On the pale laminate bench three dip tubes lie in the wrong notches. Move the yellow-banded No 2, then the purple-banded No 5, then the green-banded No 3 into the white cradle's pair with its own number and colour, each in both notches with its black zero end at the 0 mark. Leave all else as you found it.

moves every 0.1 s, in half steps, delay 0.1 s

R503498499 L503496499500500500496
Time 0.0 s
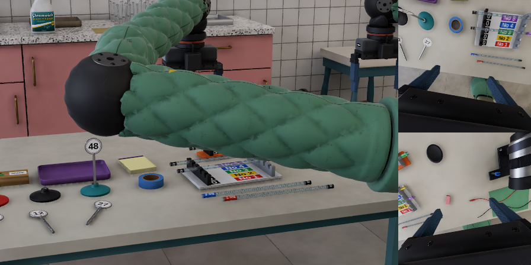C516 R618591668500600500597500523110e740553639 L500586603500600500597500523110e474549480

L505496503500496500500
R502496497 L508496510500490500487
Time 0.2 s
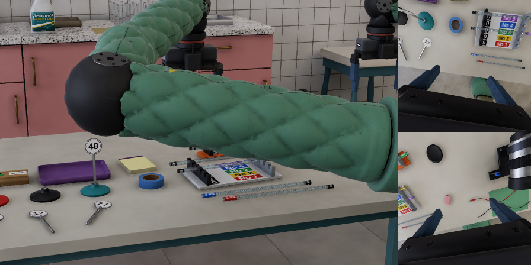C516 R618591668500600500597500523110e740553639 L500586603500600500597500524110e474549480

R502496497 L510498521500480500500
L512498529500472500491
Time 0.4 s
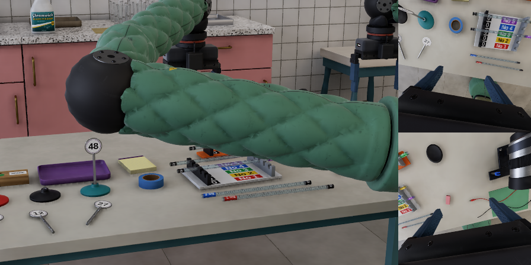C516 R618591668500600500597500523110e740553639 L501586605500600500596500528097e474548481

L515498536500466500500
L517496540502464501491
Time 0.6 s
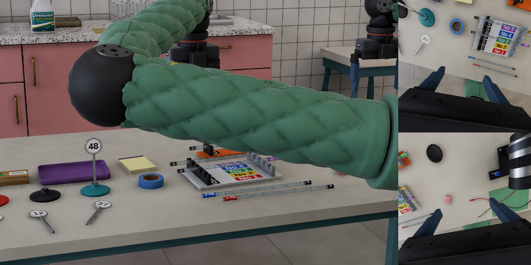C516 R618591668500600500597500523110e740553639 L502586608500600500592500539088e475547485

L519498541502462501500e511472553
L517500540500462500491
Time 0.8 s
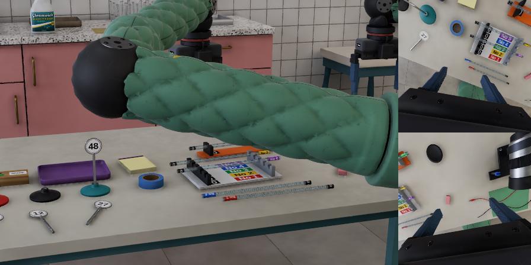C516 R618591668500600500597500523110e740553639 L503586613500600500586500551079e475545489

L517500540500464500500
L517502540500464500490
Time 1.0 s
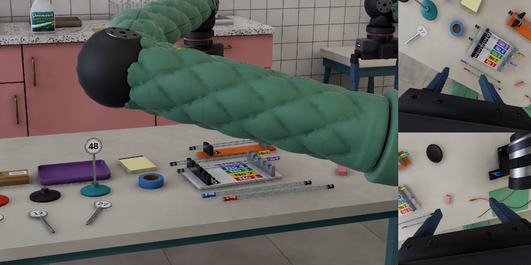C516 R618591668500600500597500523110e740554639 L505586617500600500578500563070e476542493

L519504541502462501500
L517502540502462501491
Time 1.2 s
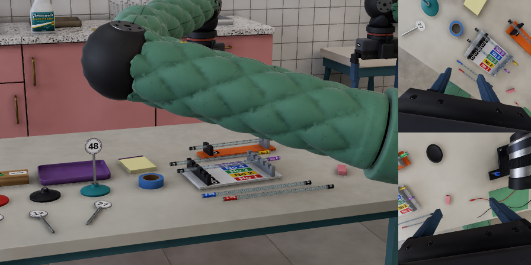C516 R618591668500600500597500523110e740553639 L506587622500600500569500573060e477540497

L519504541500462500500e516478556
L517506540500464500491e517478554
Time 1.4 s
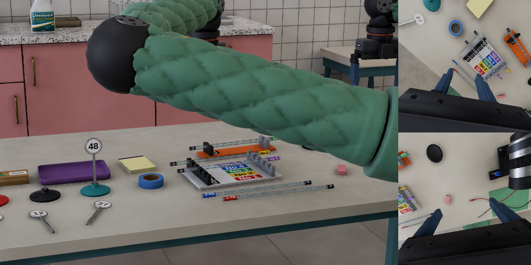C516 R618591668500600500597500523110e740553639 L508588626500600500558500582051e478538502

L517508540502464501500
L517510540502462501490
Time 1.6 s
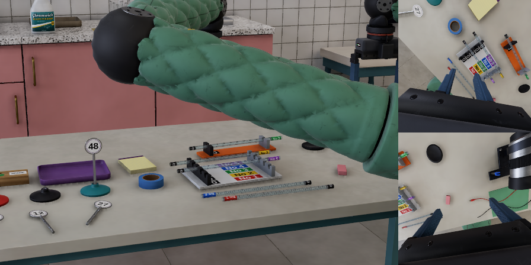C516 R618591668500600500597500523110e740553639 L510589631500600500546500589042e480536506

L519512541502462501500
L517514540500464500491
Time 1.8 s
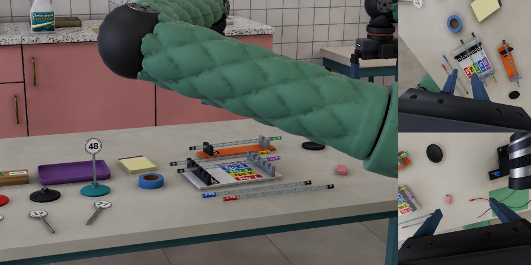C516 R618591668500600500597500523110e740553639 L511591635500600500533500594032e481535510

L517518540500464500500e521488556
L516520541502462501495
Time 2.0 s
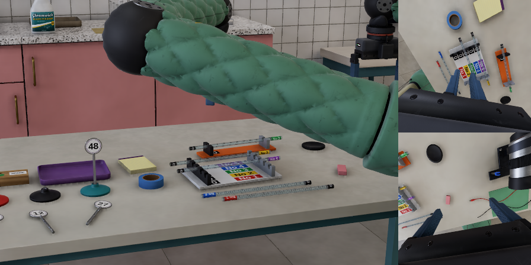C516 R618591668500600500597500523110e740553639 L513593640500600499520501598023e483534515

L519522541502462501500
L519530541500462500500
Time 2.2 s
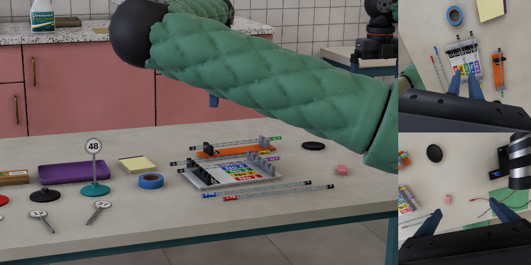C516 R618591668500600500597500523110e740553639 L514595644499600500506500600018e485532519

L517538540500464500500
L517546540502464501500
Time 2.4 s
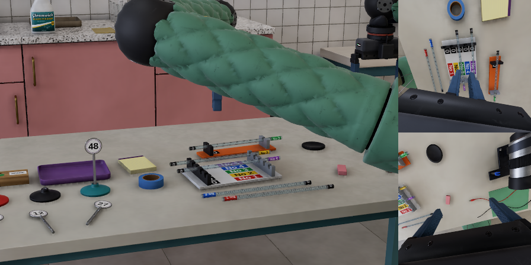C516 R618591668500600500597500523110e740553639 L516599649500600499492501600018e487532524

L517560537502464501500e521516559
L516572534503468499500e521520559
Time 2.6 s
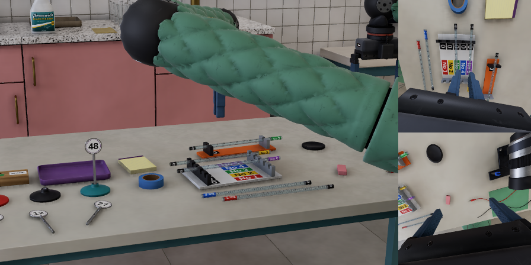C516 R618591668500600500597500523110e740553639 L518605653500600499479500598018e488533529

L511578526500476500500e517528554
L507568514500484500500e512530544
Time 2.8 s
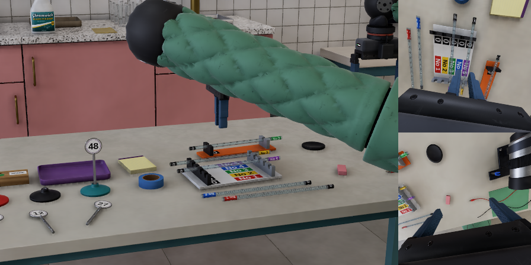C516 R618591668500600500597500523110e740553639 L519613657500600500468500595018e490534534

L504556505e508528532
L503538502
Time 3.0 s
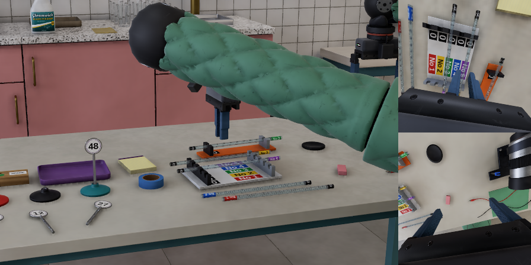C516 R618591668500600500597500523110e740553639 L519621658500600499464501593018e491537537

L503522499502500501500
hold
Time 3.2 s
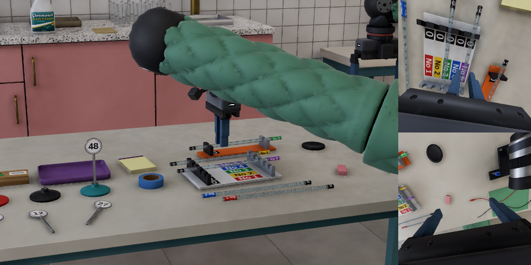C516 R618591668500600500597500523110e740553639 L520625658500600499464501593018e491539538

hold
hold
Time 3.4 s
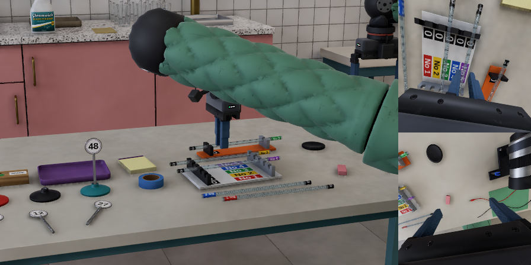C516 R618591668500600500597500523110e740553639 L520625658500600500463500593018e491539538

hold
hold
L502492497
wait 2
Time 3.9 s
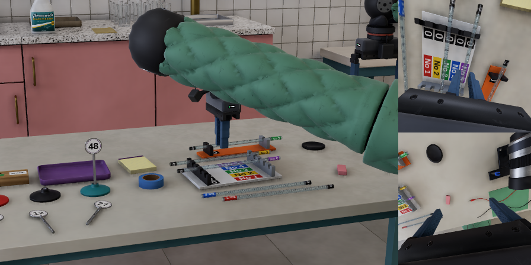C516 R618591668500600500597500523110e740553639 L520625658500600500463500593018e491539538

hold
L501512498500498500500
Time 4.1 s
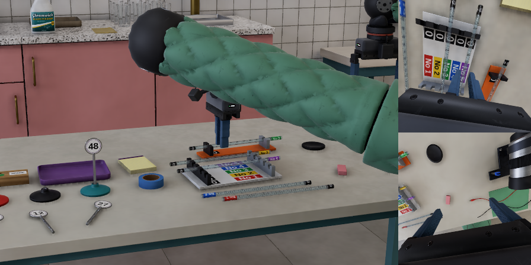C516 R618591668500600500597500523110e740553639 L520625658500600500463500593018e491539538

L501528498
L501538498
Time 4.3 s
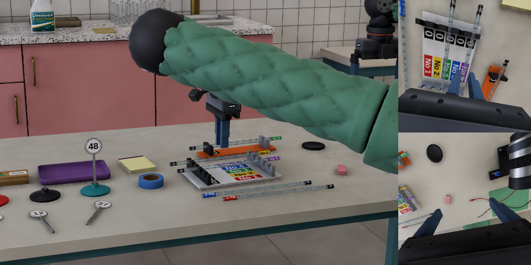C516 R618591668500600500597500523110e740553639 L520626658500600500463500593018e491539538

L501536498
L501528498
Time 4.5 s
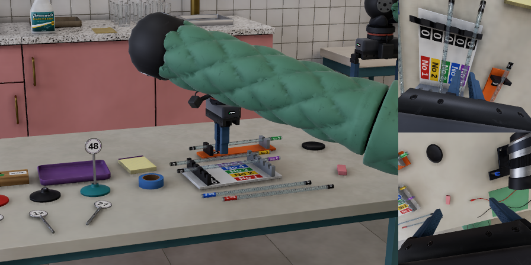C516 R618591668500600500597500523110e740553639 L519630658500600500463500593018e490541538

L503518499
L504510498e502528518
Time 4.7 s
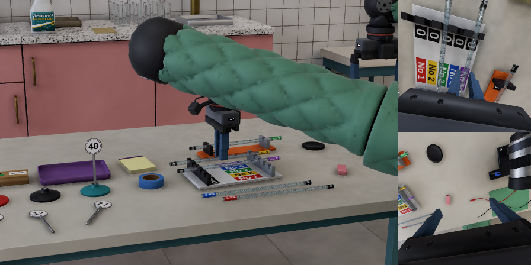C516 R618591668500600500597500523110e740553639 L519634658500600500463500593018e490543539

L502504497500500500500e499536513
L501500498e501526513
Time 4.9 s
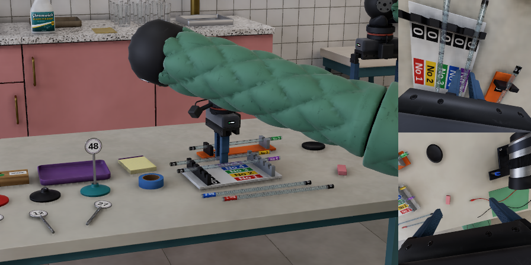C516 R618591668500600500597500523110e740553639 L520636658500600500463500593018e490545539

Le506512516
hold
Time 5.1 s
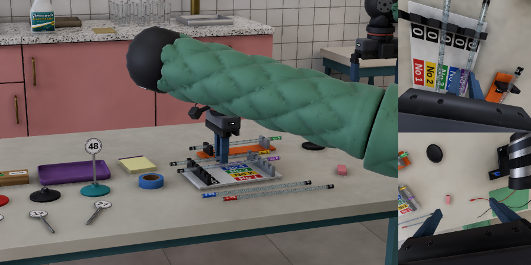C516 R618591668500600500597500523110e740553639 L519636658500600500463500593018e489547539

L501494498500500500482
hold
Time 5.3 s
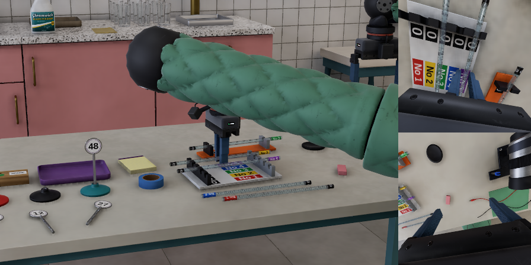C516 R618591668500600500597500523110e740553639 L520636658500600500463500593018e489547539

L501496498
hold
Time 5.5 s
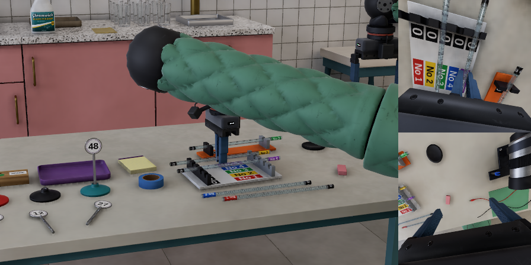C516 R618591668500600500597500523110e740553639 L519636658500600500463500593009e489547539

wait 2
L504490498
L504482498
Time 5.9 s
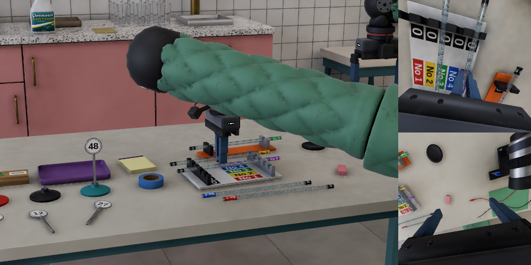C516 R618591668500600500597500523110e740553639 L519636658500600500463500593009e489547539

L501472498
L502464494
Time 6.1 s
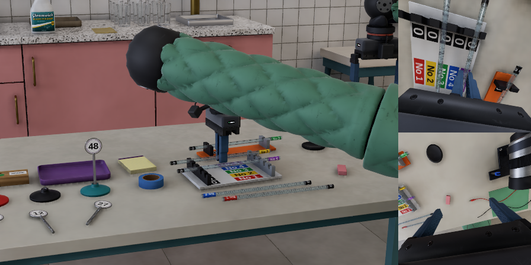C516 R618591668500600500597500523110e740553639 L520635658500600500463500593009e489546539

L510464478
L519468460
